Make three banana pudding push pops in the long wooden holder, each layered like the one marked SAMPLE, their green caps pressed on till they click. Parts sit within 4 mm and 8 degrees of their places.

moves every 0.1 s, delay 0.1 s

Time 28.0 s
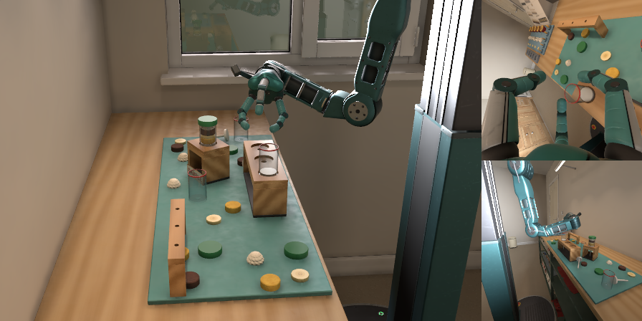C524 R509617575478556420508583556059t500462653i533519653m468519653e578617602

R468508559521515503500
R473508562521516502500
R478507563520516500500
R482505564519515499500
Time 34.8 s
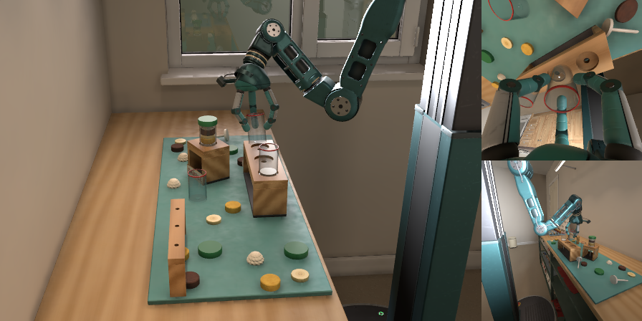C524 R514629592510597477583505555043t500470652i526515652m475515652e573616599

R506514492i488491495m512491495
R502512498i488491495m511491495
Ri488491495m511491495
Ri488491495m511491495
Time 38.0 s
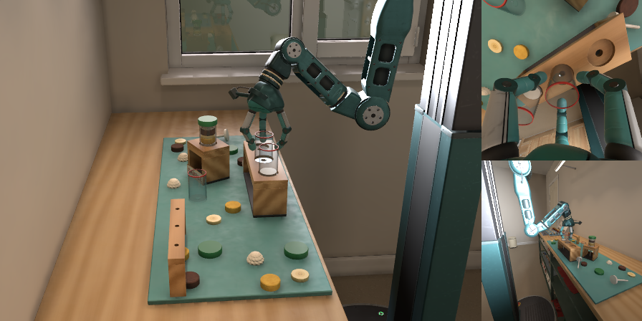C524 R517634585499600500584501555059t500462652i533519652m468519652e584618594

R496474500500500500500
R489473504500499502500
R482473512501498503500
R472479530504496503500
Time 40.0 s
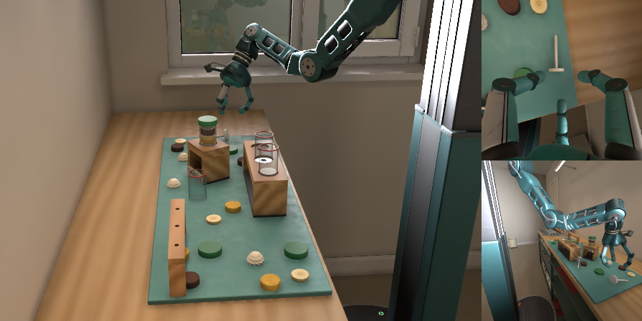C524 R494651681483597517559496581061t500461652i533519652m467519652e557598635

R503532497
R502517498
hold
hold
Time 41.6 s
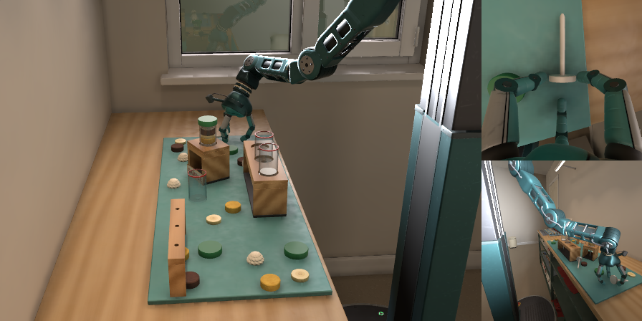C524 R495670680485597517559495581050t500468652i530518652m471517652e556597636

R500500500t500503500i496498500m504498500
Ri497498499m503498499
Rt500506498i494496498m506496498
Rt500508498i491495497m508495497
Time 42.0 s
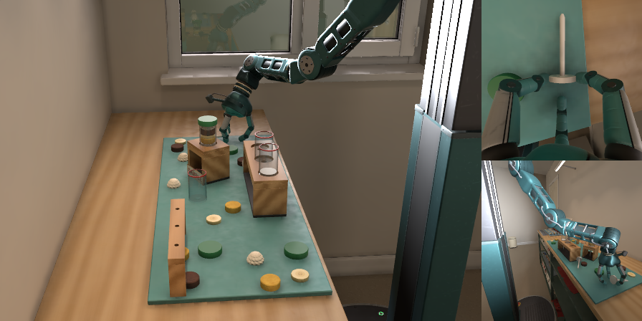C524 R495670680485597517559495581045t500469652i529517652m475515652e556597636

hold
Rt500508498i490494497m505497499
hold
hold
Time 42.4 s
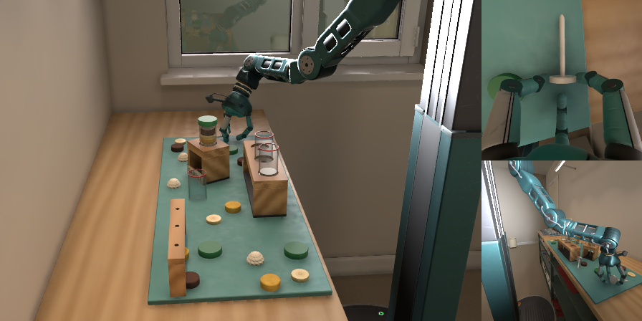C524 R495670680485597517559495581038t500471652i528516652m482510650e556597636

hold
R497494501501498502500
R494488501504495504500
R487482502509488508500
R480479501513482513500
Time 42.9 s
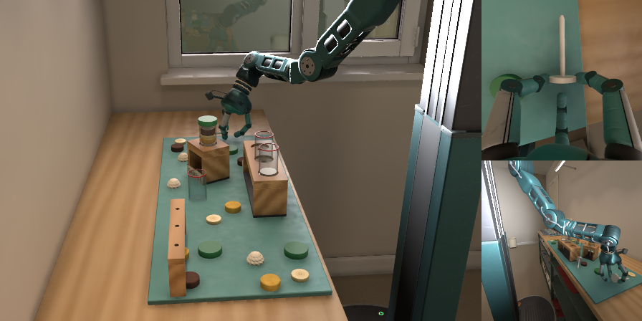C524 R492665681478595521552493585038t500471652i528516652m482510650e557599635

R475475500516478516500
R475473497517477517500
R475470494518476517500
R476469491519476517500
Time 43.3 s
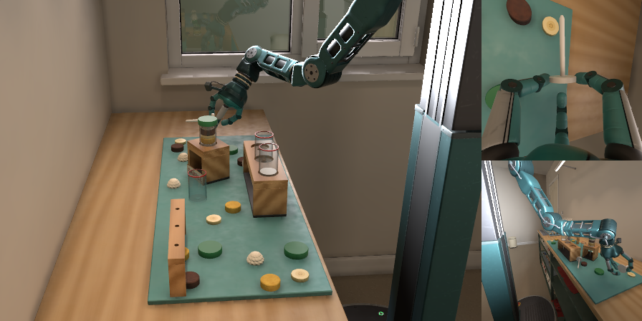C524 R481654681448580531525480595038t500471652i528516652m482510650e559602630

R478467487520476517500
R481466484520477517500
R484464481520477517500
R486465478520477517500
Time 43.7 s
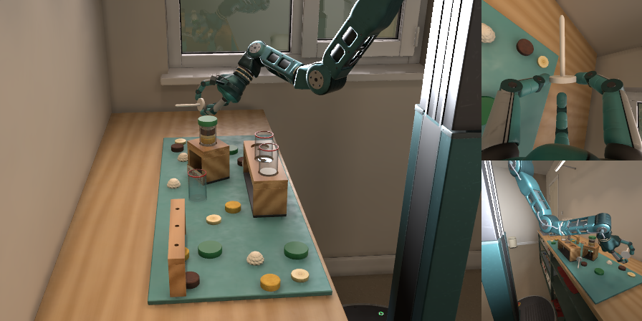C524 R472639674422555528501456590038t500471652i528516652m482510650e562606626

R489464475520477517500
R492465472521477517500
R495464469521477517500
R498465466522478517500
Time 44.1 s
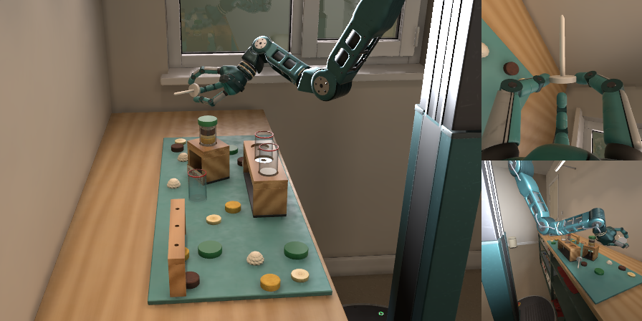C524 R468623662405528512488430570038t500471652i528516652m482510650e565609622

R502467464522478517500
R505468462522478517500
R509470461522478516500
R512472460523479516500
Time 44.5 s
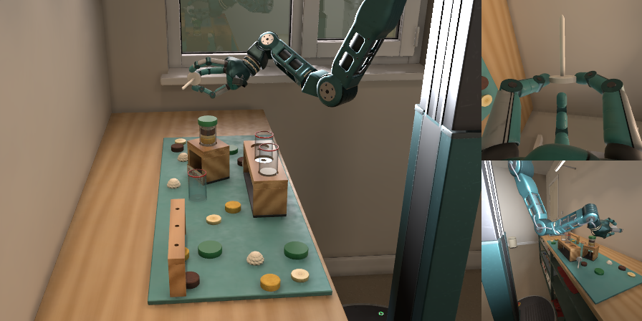C524 R469609646401505486490409539038t500471652i528516652m482510650e569611617

R515475459523479516500
R518476458523479517500
R521479459523479517500
R523483459523479516500
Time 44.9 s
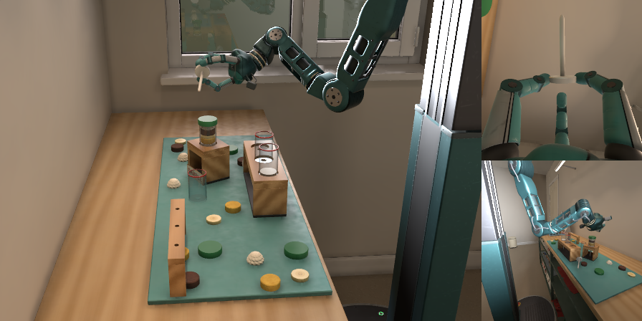C524 R477598628410493457505400506038t500471652i528516652m482510650e573614613

R526486459524480516500
R528488460524480516500
R529492462524480516500
R530495463524480516500
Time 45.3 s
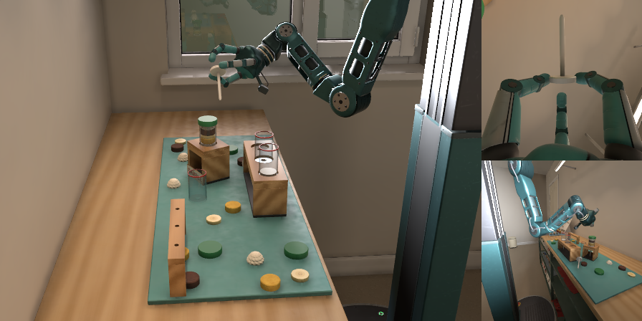C524 R488593610428495431529407476038t500471652i528516652m482510650e576615608

R532498465524480516500
R533501467524480516500
R533505470525480516500
R532508472525480515500
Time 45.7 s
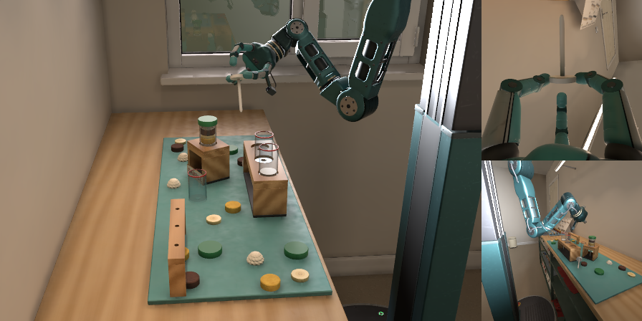C524 R502594596450509414557429458038t500471652i528516652m482510650e581617604

R531511476524481514500
R528515480521483511500
R522523486517487505500
R515530491512490500500
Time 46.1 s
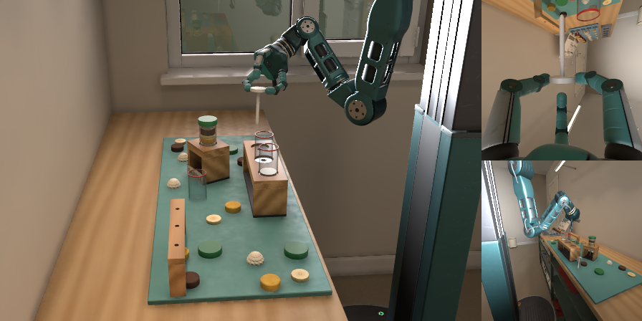C524 R514601587468531411576453456038t500471652i528516652m482510650e586618599

R508538495506494498500
R502542498
R500537500
R500525500
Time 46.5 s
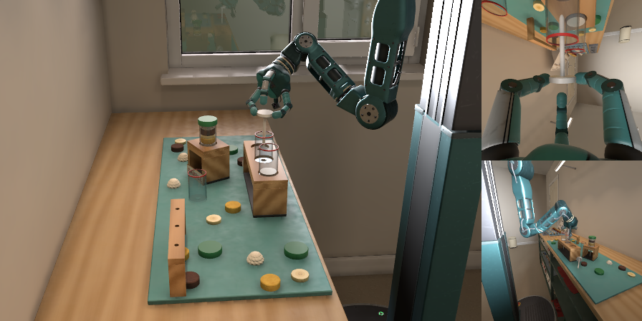C524 R516617586474536410578453458038t500471652i528516652m482510650e592618594

R501513500
hold
hold
hold
hold
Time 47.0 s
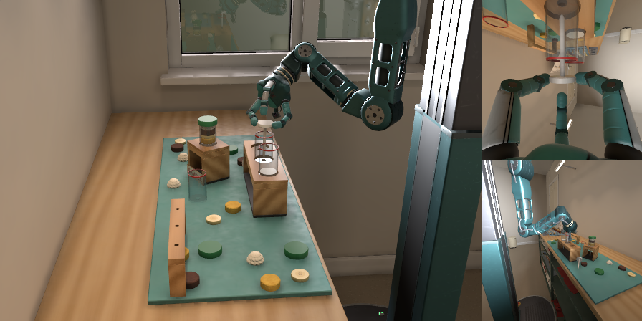C524 R517621586473536411578454458038t500471652i528516652m482510650e594618593

R500500500
R499502500
R499504500500500499500
R499506500
R499506500
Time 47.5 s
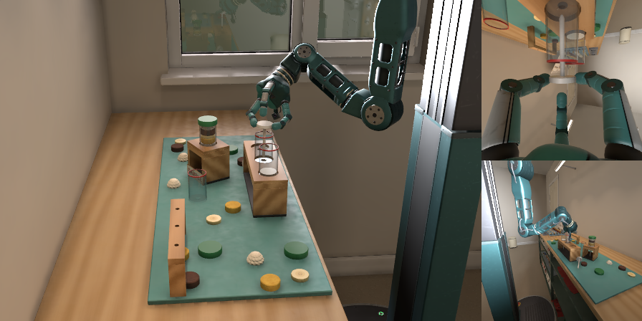C524 R516622586473536411577453458038t500471652i528516652m482510650e594618593

R500506500
R500506500
R500506500
R500506500
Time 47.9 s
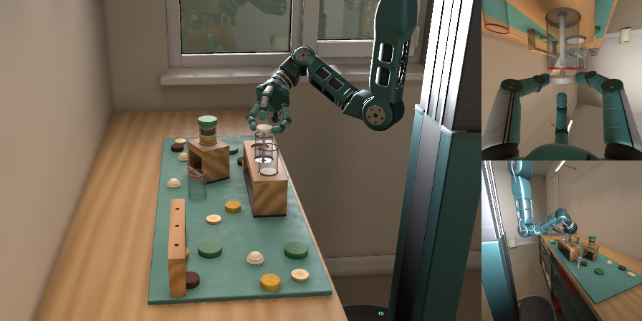C524 R516625586474536411577453458038t500471652i528516652m482510650e594618592

R500505500
hold
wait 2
Rt500505499i494497499
Rt500501500i499499500
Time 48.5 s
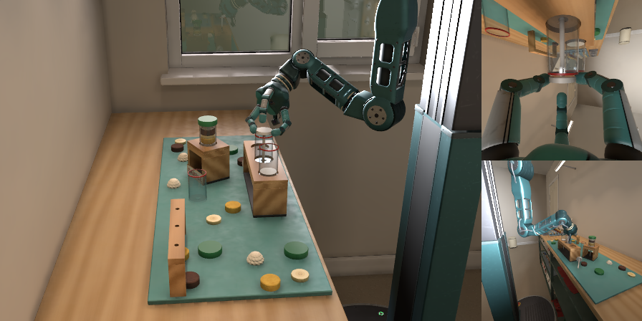C524 R516626586473536411577453458038t500471652i528516652m482510650e595618592

Rt500499500i501500500m499500500
Rt500498500i501501500m498501500
Rt500498499i501501499m497502500
Rt500498499i502501499m497502500
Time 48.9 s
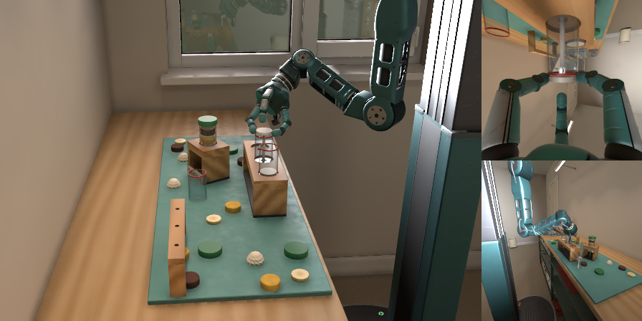C524 R516626586473536411577453458042t500468653i530517653m481511650e595618592

Rt500495500i506503500m490505502
Rm490506502
Rm491505502
Rt500498500i499500500m494503501
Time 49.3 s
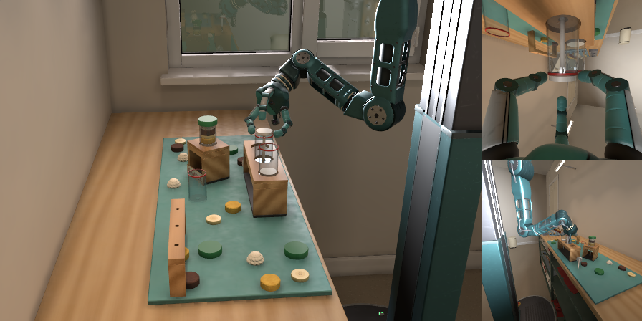C524 R516626586473536411577453458057t500464652i535520652m471517652e595618592

Ri498499500
Ri497498500
Ri498499500
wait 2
R502499504
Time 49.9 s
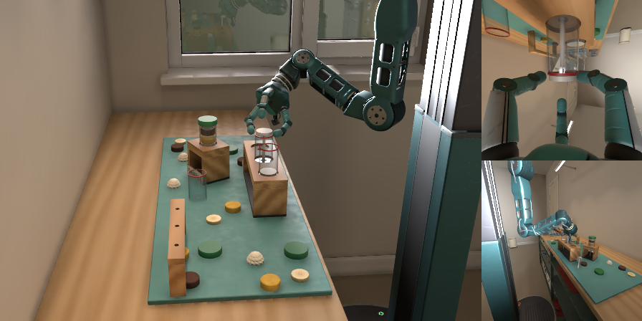C524 R516626586473536411577453458058t500463652i533519652m468518652e595618592

R504498508t500503500i498499500m502499500
R505498512t500505500i496498500m503498500
R504499514t500505500i496498500
R503500512t500505500i496498500m503498500
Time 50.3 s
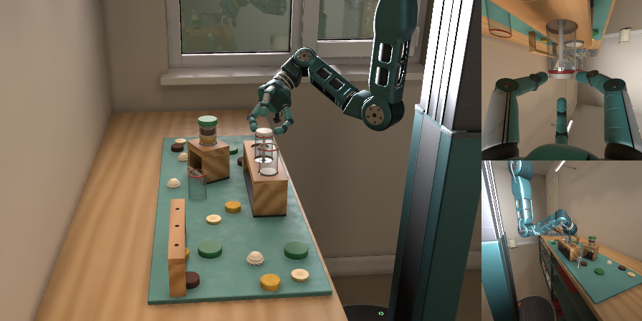C524 R518625590473536411577453458051t500467652i530517652m471517652e593618593

R502500509t500505500i496498500m503498500
R502501505i496498500m503498500
Rt500501500i499500500m500500501
R500501499t500504499i495497498m504497499
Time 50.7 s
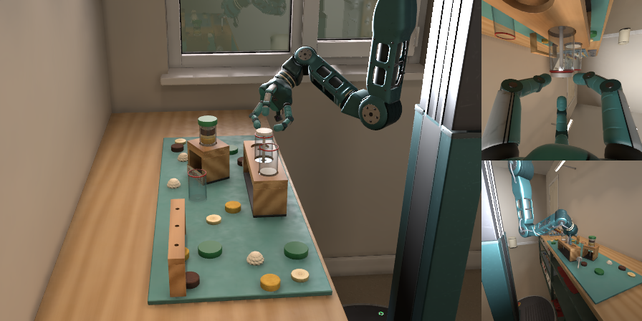C524 R519626593473536411577453458042t500472652i526515652m474515652e593618594

Rt500500501i499499500m501499500
R499500497t500502499i498499499m502499499
R499500496t500498500i501500501m500500501
R499500496t500499500
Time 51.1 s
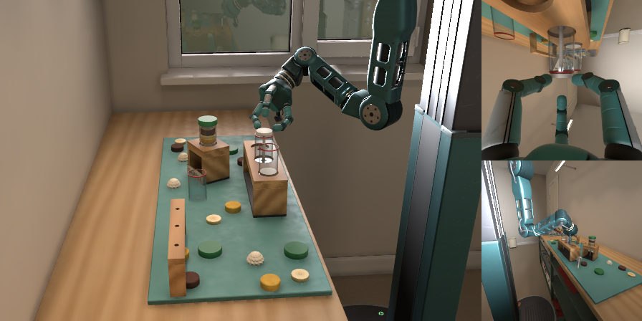C524 R518626592474536411577453458038t500473652i524514652m475514652e593618593

R499500496
R499500496
R499500496
R499500497
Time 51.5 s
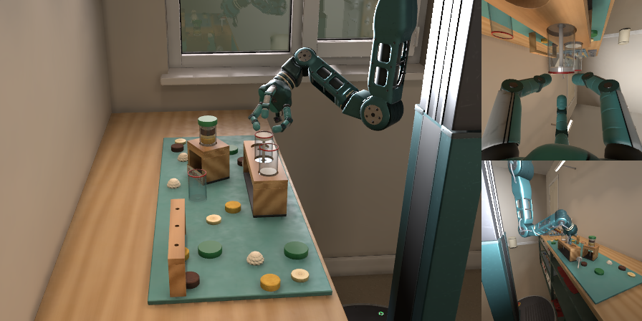C524 R518626590474536411577453458040t500472652i525514652m475514653e594618593

R499500497
hold
hold
hold
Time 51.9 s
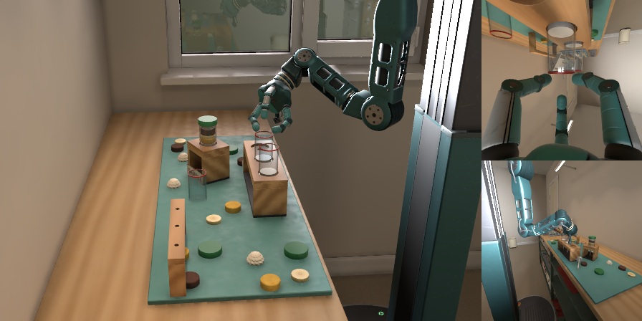C524 R518626589474536411577453458040t500472652i525514652m475514653e594618592

R499484501t500494500i505503500m495503500
R497469501t500490500i509505500m492505500
R493464502502500500500
R488470501504499498500
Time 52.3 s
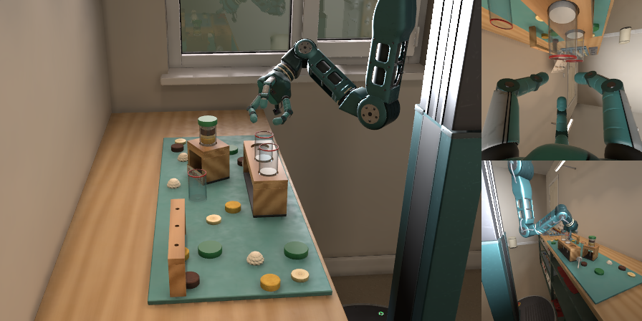C524 R517616590473537411577453457056t500463652i531518652m469518653e590618596

R475486502510499495500
R461504501517498493500
R451520498523497492500
R448530494528496492500
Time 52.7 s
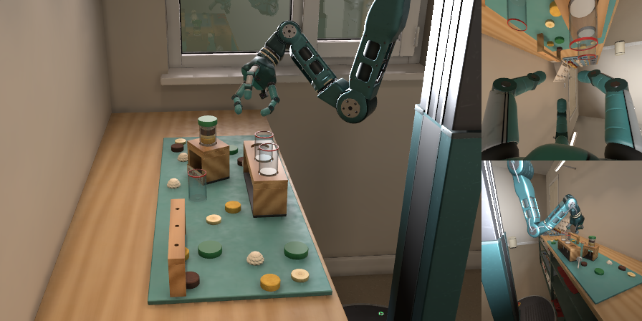C524 R503616590480558421575456450060t500462652i533519652m467519653e574616603

R450534489531494493500
R455532485533492495500
R461528482534491496500
R466524481534490498500
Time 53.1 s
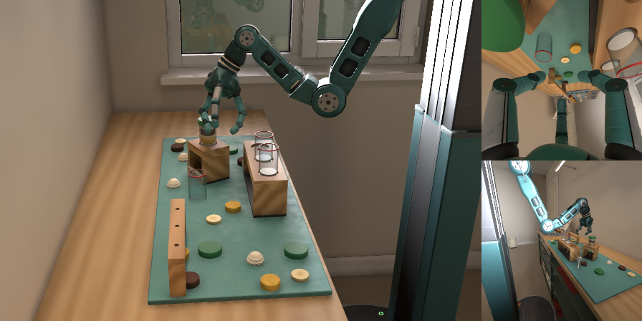C524 R484630586494588453577474442060t500462652i533519652m467519653e556610597

R472520480533489499500
R478517480530489500500
R485520484524491501500
R491524488517493501500
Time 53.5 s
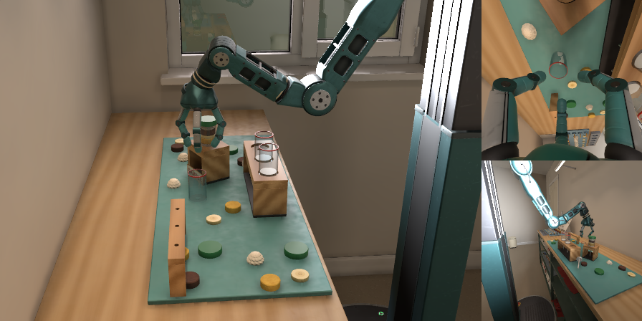C524 R474638579500600492585496448060t500462652i533519652m467519653e549606585

R497527494509496501500
R500525499
R501517501
hold
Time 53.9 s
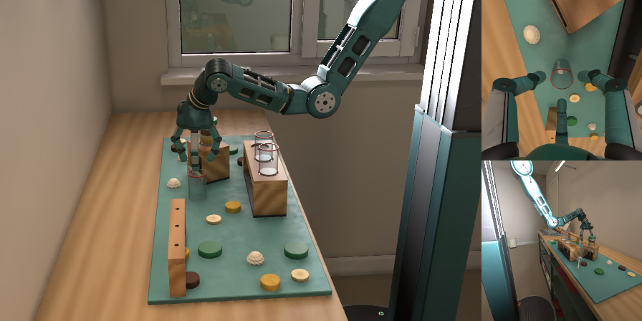C524 R473648578500600500587500451060t500462652i533519652m467519653e551607584

hold
hold
R500510498
R500519496
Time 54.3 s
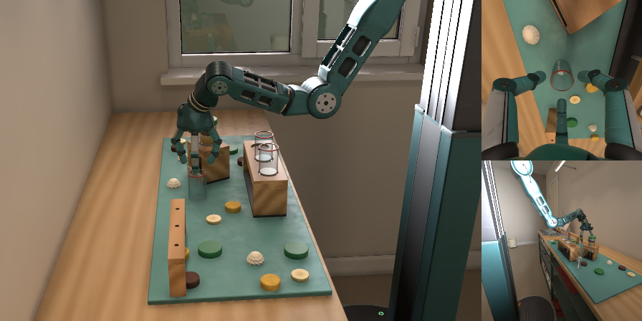C524 R473649578499600500587500451060t500462652i533519652m467519653e551607584

R501526496
R501527498
R501523500
R500516500
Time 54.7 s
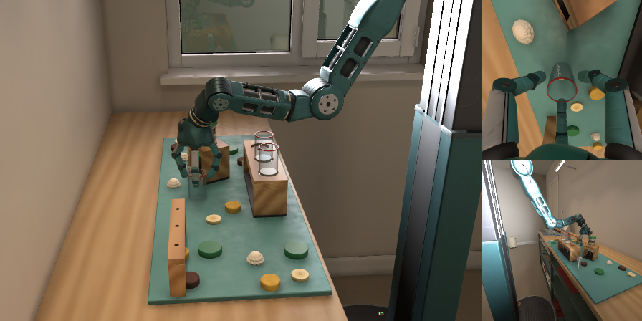C524 R473660577500600500587500451060t500462652i533519652m467519653e553608583

R500508500500500500500
R500503500
hold
Rt500503500i498499500m503498500
Rt500508500i493496500m508495500
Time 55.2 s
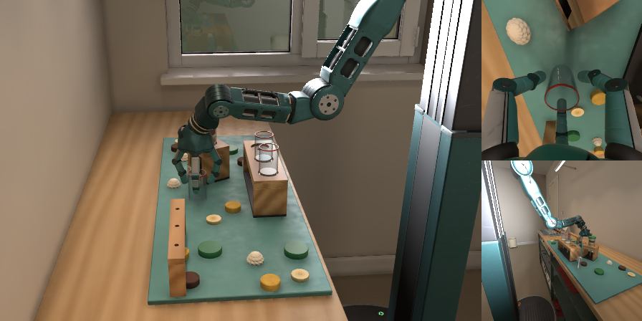C524 R473662577500600500587500451059t500462652i533519652m468519653e553608583

Rt500512500i490494500m511494500
Rt500502500i499499500m502499500
Rt500504499i495497498m506497498
Rt500507497i489494496m511494495
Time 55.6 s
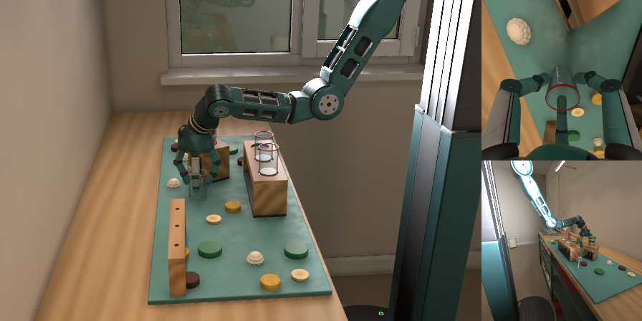C524 R473662577500600500587500451046t500469653i528516652m474515653e553608584

Rt500511496i485492494m514492494
hold
Ri487492495
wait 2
R498485500
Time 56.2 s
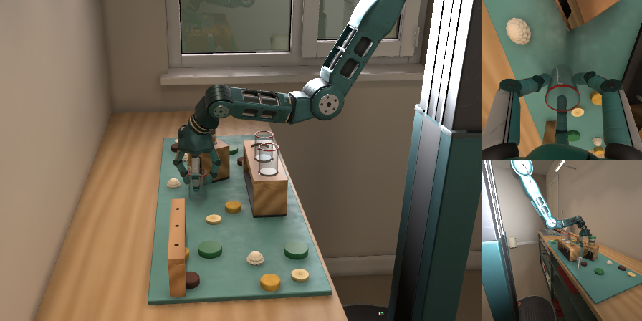C524 R473662577500600500587500451043t500471652i527515652m475514652e553608584

R497468501501500500500
R496449503500501501500
R500440506499502501500
R507439517497506501500
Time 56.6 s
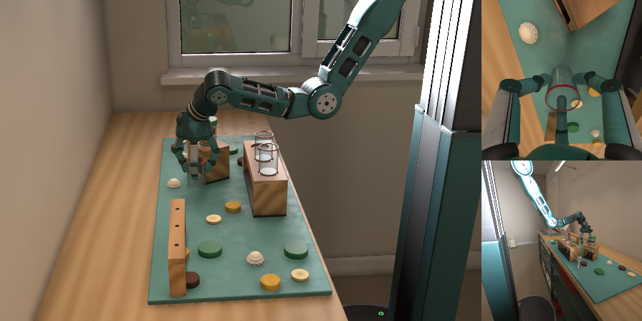C524 R472647577499600500587501450043t500471652i527515652m475514652e550606583

R517446529494509502500
R528459542492513504500
R538471549490515505500
R547482550490517506500
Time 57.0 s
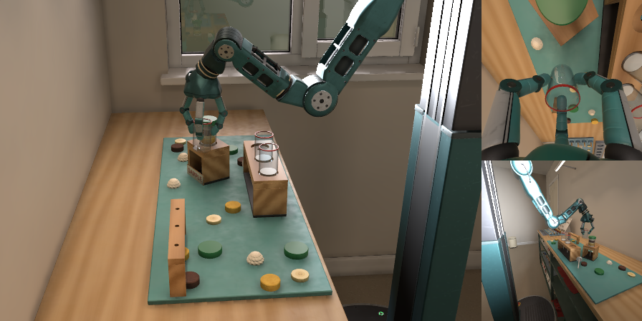C524 R480627590493599492578501438043t500471652i527515652m475514652e553609591

R552489546490517506500
R557497538491516505500
R557504528493514503500
R550515516495510499500
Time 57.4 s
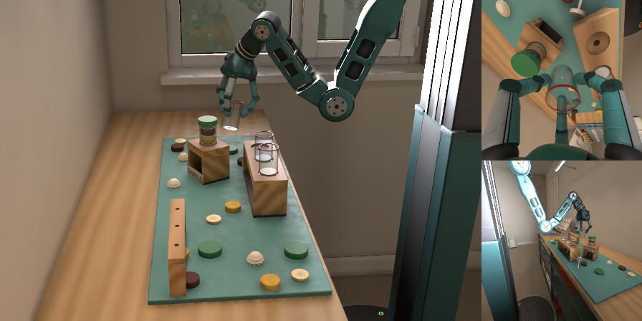C524 R502623607480596481562497422043t500471652i527516652m475514652e571616597

R539524506497506496500
R524525500498503495500
R512520499499501496500
R504511499
